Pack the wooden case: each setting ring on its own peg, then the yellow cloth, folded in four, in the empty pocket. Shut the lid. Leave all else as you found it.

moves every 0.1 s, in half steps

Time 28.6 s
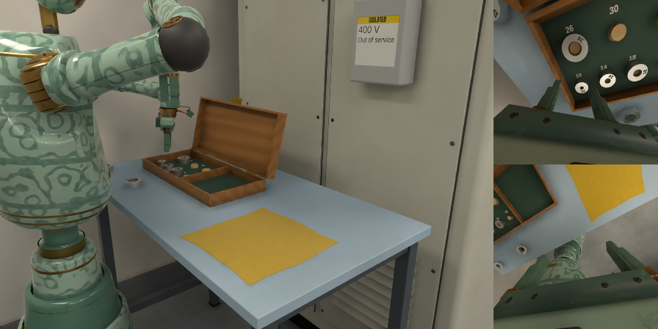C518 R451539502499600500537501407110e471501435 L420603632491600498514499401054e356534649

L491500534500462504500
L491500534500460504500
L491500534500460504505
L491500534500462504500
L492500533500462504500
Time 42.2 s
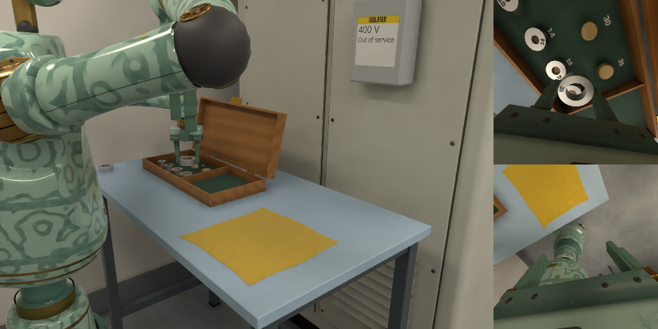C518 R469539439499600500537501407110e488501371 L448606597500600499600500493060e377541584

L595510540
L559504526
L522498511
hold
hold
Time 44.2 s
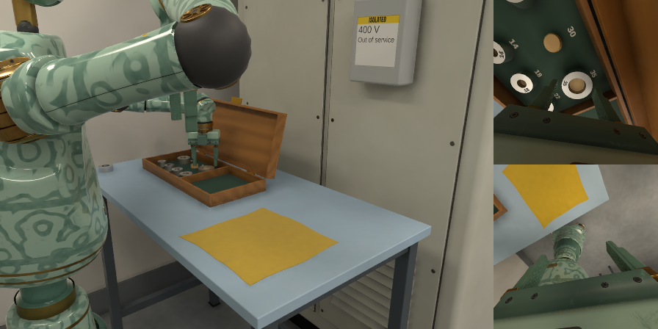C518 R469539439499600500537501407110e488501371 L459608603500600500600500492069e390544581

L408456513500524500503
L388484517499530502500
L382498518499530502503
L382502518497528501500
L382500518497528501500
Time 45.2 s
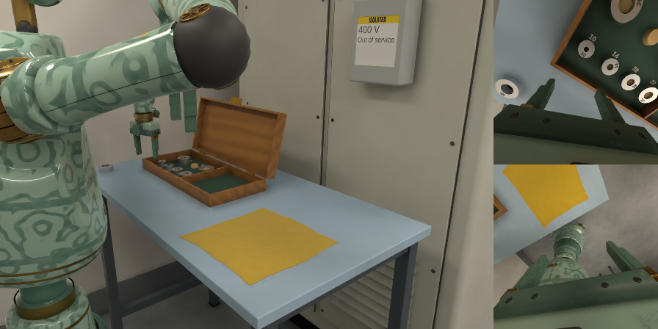C518 R469539439499600500537501407110e488501371 L402604612500600500584500445078e344518582

L385502518498528499500
L385502518498528499500e455454473
L384500519500528500500
L384500519500528500500
L392502517500526500500
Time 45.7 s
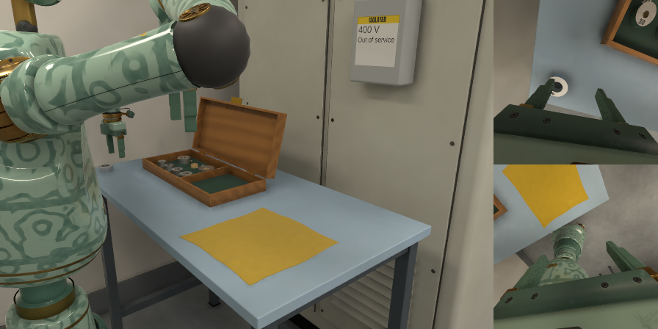C518 R469539439499600500537501407110e488501371 L372604618500600500566500425078e333505575

L433500511500516500500
L475500504
hold
hold
hold
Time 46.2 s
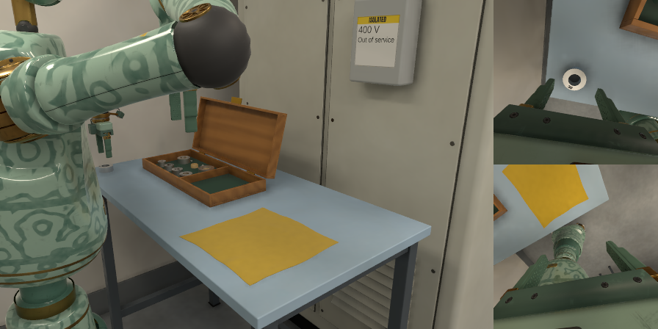C518 R469539439499600500537501407110e488501371 L363605619500600500561500421078e331503573

hold
hold
L501498498
hold
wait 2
L496542500
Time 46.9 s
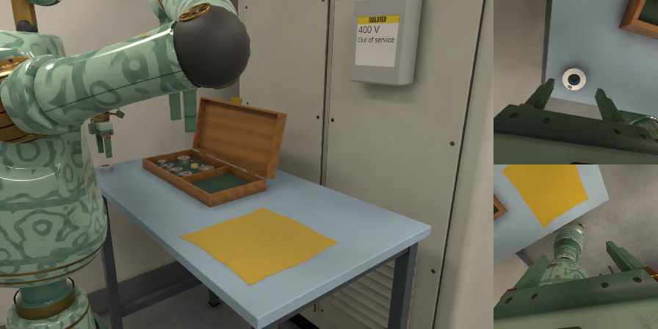C518 R469539439499600500537501407110e488501371 L363604619500600500561500421078e331503573

L491580499
L493576500
L497546501
L498520499
hold
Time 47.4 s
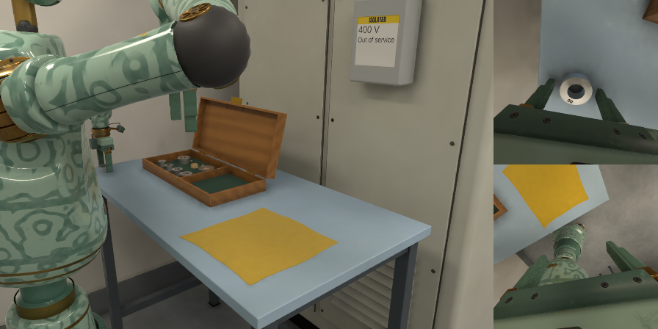C518 R469539439499600500537501407110e488501371 L362619619500600500561500421078e335511577

hold
L500500500500500500460
L500500500500500500460
L501498498500500500460
L501498498500500500490
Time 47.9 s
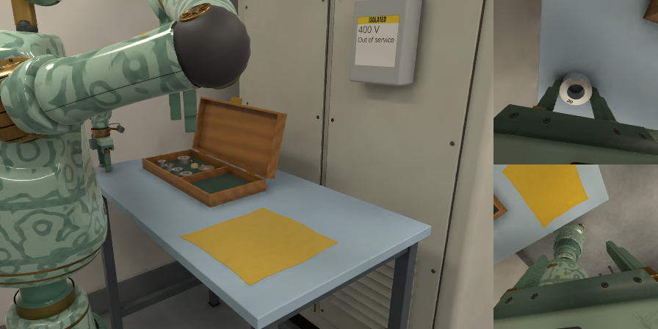C518 R469539439499600500537501407110e488501371 L362619619500600500561500421054e335511577

L500492500500500500490
L502456501500500500490
L507418500
L529408498500494500500e481464482
L557426499500484500500
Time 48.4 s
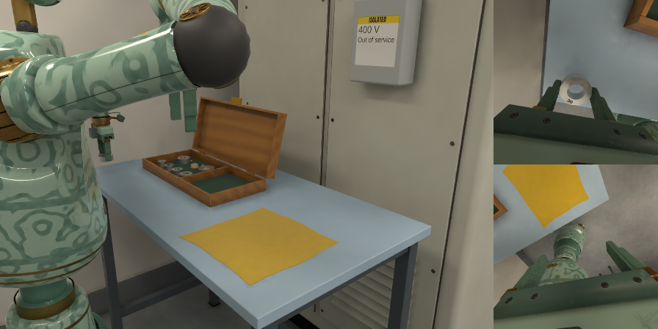C518 R469539439499600500537501407110e488501371 L364606619500600500562500422054e332504574

L583460501500476500500
L597488502500472500500
L607504500500470500500
L607508500500470500500
L605508499500470500500
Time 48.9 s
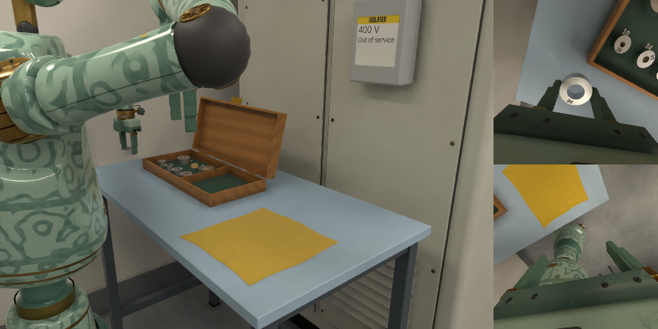C518 R469539439499600500537501407110e488501371 L389602619500600500580500440054e340512580

L605508499500470500500
L606508502503470499500
L607508500503470499500
L607508500501470498500
L607508500500470500500e586560507
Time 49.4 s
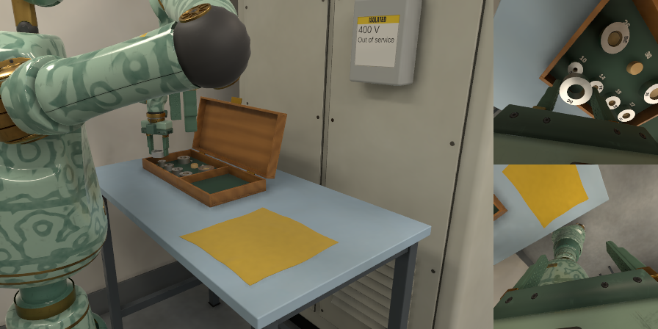C518 R469539439499600500537501407110e488501371 L417605619500600500593500464054e356531585

L607506500500472500500e596550503
L607506500503472499500e599540498
L607508500503470499500
L599506501503472499500
L564502498503484499500
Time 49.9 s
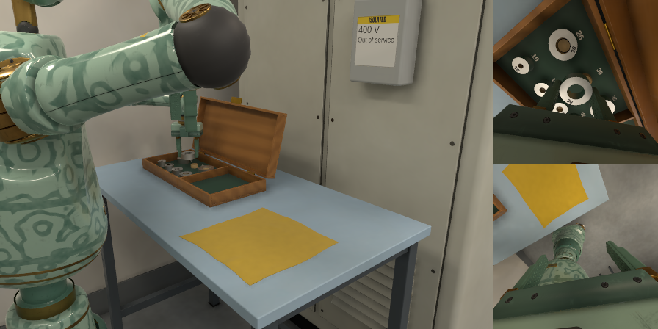C518 R469539439499600500537501407110e488501371 L445608619500600499600500491054e383541583

hold
L499498502501500498500
hold
hold
L500516500
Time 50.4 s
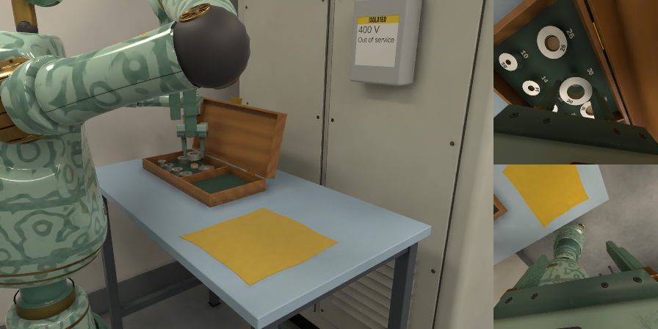C518 R469539439499600500537501407110e488501371 L448608619500600500600500493054e386542583

L497530501
L498532499
L500522500
L500518500
L498518499500500500510
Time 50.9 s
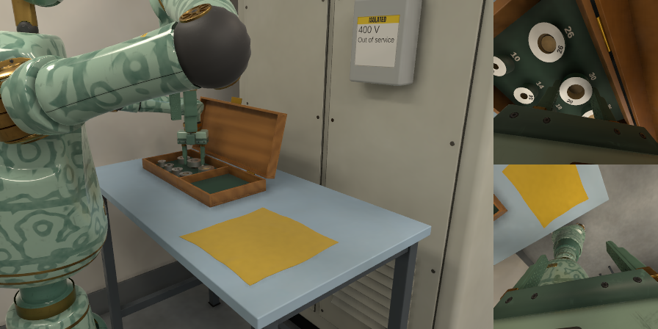C518 R469539439499600500537501407110e488501371 L447615620500600500600500493054e388545581

L498512499500500500507
R502504501500502500487 L501496498
R522528506500516500500 L501454494
R545554515500530500481 L504418486500502500500
R555570517500538500500 L508426470500514500500
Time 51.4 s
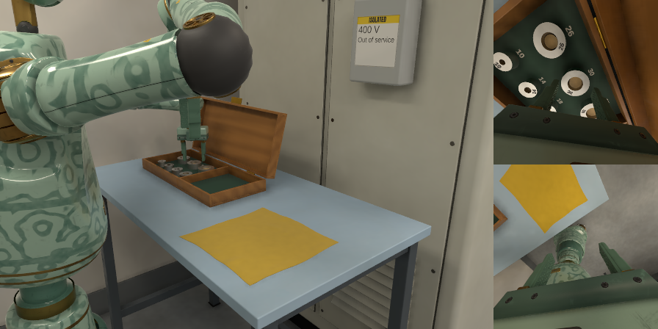C518 R473545440499600500527500404084e489505371 L448608618500600500600500492061e386542583

R557572518501540498486 L514456457500528500497
R557570518501540498500 L519484444499536502500
R558570520501540498487 L521494438499538502500
R558570520501540498500 L521502433498540499500
R556572519501540498494 L520502431498540499500
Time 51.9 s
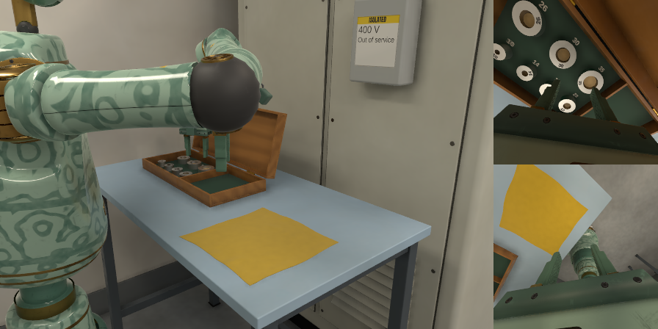C518 R489564445499600500491500400057e491516373 L453603604500600501593500463058e384540584

R556570519501538498500 L520502431497540501500
R557570518501540498500 L522500432500538500496
R559572519503540499500 L524502433500538500500
R558572520503540499500 L521502433498538499500
R558570520501540498500e501550526 L521502433497538501500
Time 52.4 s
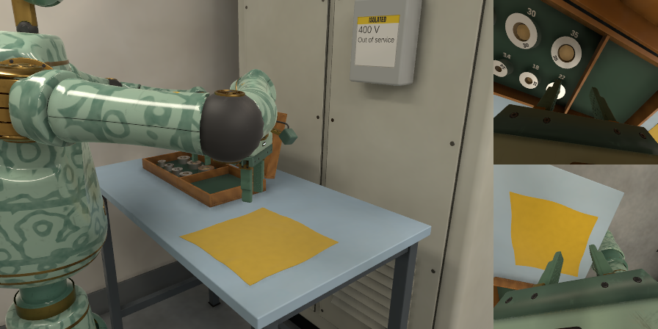C518 R503583449499600500456500410051e493527378 L459604586500600500574500433054e387541583

R556570519501540498500 L521502433500538500500
R556570519501540498500 L522502432500540500500
R559572519501540498500 L522502432500540500496
R559572519501538498500 L522502432497538501500
R554566518501536498500 L523502434498538499500
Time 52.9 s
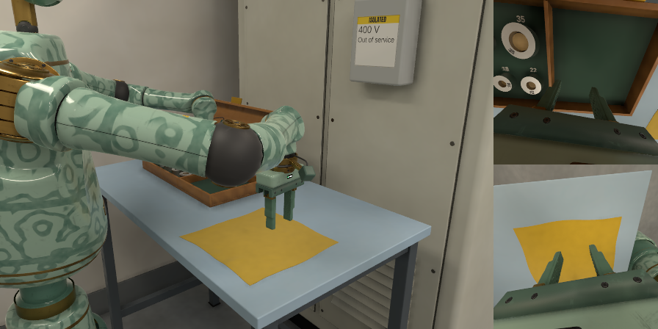C518 R518602454499600500428499431051e492539388 L465605569500600500546500411054e394542581

R532542512501524498500 L522500432500540500500
R511514504 L522500432500540500500
L522502432500538500500
L521502433498538499500
L521502433498538499500
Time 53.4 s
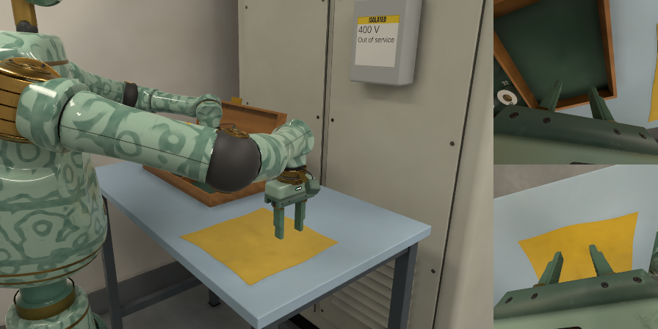C518 R522607455499600500421500439051e492542391 L471605551500600500511500401050e403544576

L521502433500538500500
L522500432500538500500
L522502432500538500500
L521502433500538500500
L521502433498540499500
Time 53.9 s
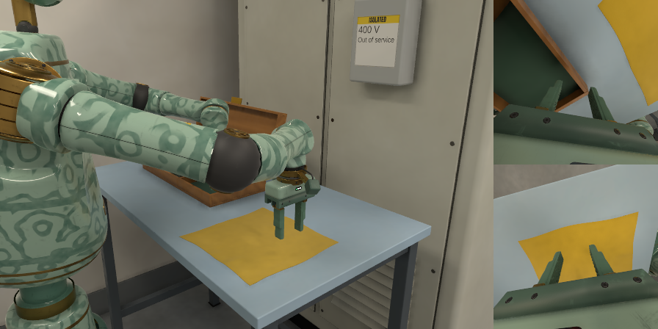C518 R523608455500600500421500439051e492542391 L477606533500600501476500403050e415544570

L521502433498540499500
L521502433500538500500e540506463
L523500434500538500500
R500500500 L522500432498538499500
L522500432498538499500
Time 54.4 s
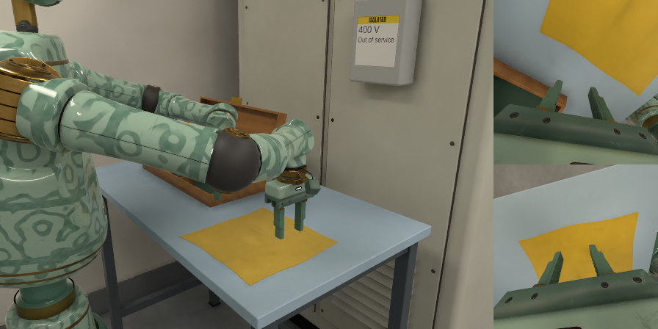C518 R523608455500600500421500439051e492542391 L483607516500600500444500417050e426544560

L521502433500540500500
L521502433501540498500
L521502438499536497500
L513500459498522499500
L504500486500508500500
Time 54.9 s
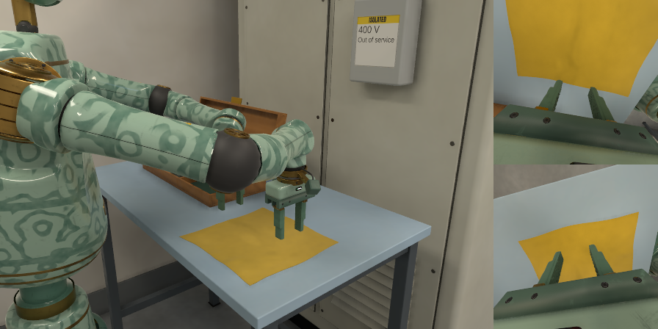C518 R523608455500600500421500439051e492542391 L488607500500600500421500439050e435543549

hold
hold
L500498500
hold
R501518498 L499516497
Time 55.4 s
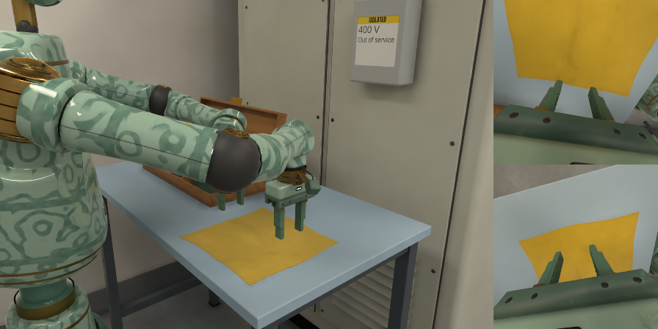C518 R523608455500600500421500439051e492542391 L488608500500600500421500439050e435543549

R502554497 L501550494
R503568495501502498500 L502562492
R502548497 L501544494
R498526499 L499524497
R497518501 L497518501
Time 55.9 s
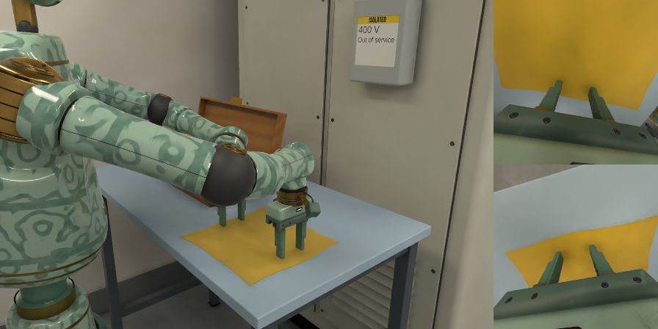C518 R523619454500600500421500439051e490548392 L488619499500600500421500439050e435549545

R498516499 L500514500
R500508500
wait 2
R500504500
R500506500
R500508500500500500497
